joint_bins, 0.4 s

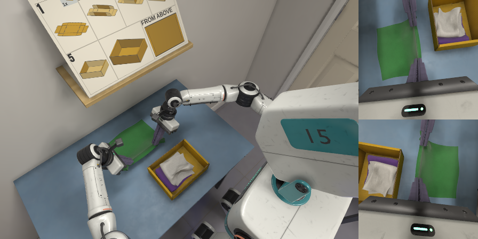R joints 86 11 -85 65 -82 71 -34, 562 58 68, 4 42 -91, 100 -8 0, 2. L joints 90 39 -92 64 -65 80 -73, 575 204 68, -4 -42 -91, -100 8 0, 2. Torso joints 291. Base. Camera 184 331 969, 36 -41 -84, -73 -68 2

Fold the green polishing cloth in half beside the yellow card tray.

145 142 137 143 138 147 134 0 146 124 134 136 131 143 149 1 128 128 128 128
